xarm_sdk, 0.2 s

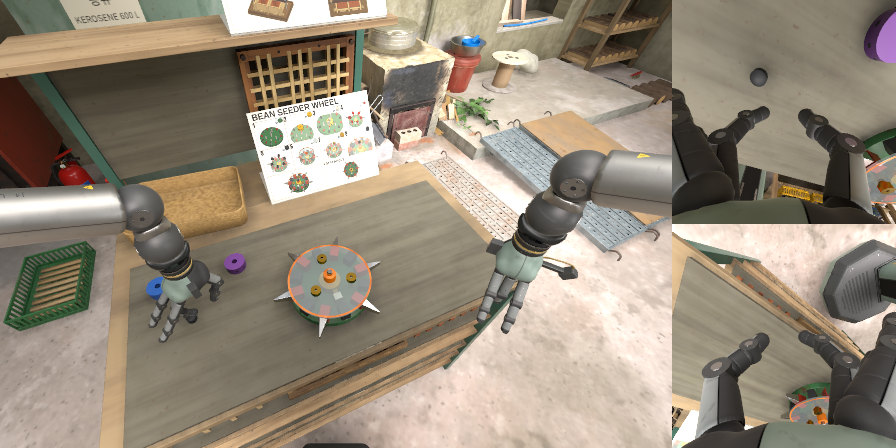R 477 -357 141, -1 0 -100, -90 43 1, 34, tips 0 -27 145, 23 102 129, 0 25 147, -23 101 131. L 464 314 82, 0 0 -100, 69 -72 0, 33, tips 0 26 145, 23 -103 129, 0 -25 147, -23 -100 131. Base. Head 0 48. Camera 134 0 731, 67 0 -75, 0 -100 0
right.set_servo_cartesian([477.0, -357.3, 141.0, 179.6, 0.0, -115.3])
right.set_gripper_position(227)
right.move_thumb(0.0, -26.5, 144.8)
right.move_index(23.0, 102.4, 129.1)
right.move_middle(0.0, 24.8, 146.8)
right.move_ring(-23.0, 100.8, 130.8)
left.set_servo_cartesian([464.1, 313.6, 81.8, -179.8, -0.2, 44.0])
left.set_gripper_position(223)
left.move_thumb(0.0, 26.2, 144.9)
left.move_index(23.0, -102.9, 128.7)
left.move_middle(0.0, -24.6, 146.9)
left.move_ring(-23.0, -100.3, 131.2)
base.move(0.0, 0.0, 0.0)
head.move(0.1, 48.0)

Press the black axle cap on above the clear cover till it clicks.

right.set_servo_cartesian([477.1, -357.1, 140.9, 179.6, 0.0, -115.3])
right.set_gripper_position(228)
right.move_thumb(0.0, -27.0, 144.9)
right.move_index(23.0, 103.2, 129.4)
right.move_middle(0.0, 25.1, 146.1)
right.move_ring(-23.0, 103.2, 128.5)
left.set_servo_cartesian([458.9, 351.1, 74.0, -179.4, -0.5, 51.5])
left.set_gripper_position(225)
left.move_thumb(0.0, 26.9, 144.2)
left.move_index(23.0, -102.8, 128.8)
left.move_middle(0.0, -24.9, 147.0)
left.move_ring(-23.0, -102.7, 128.9)
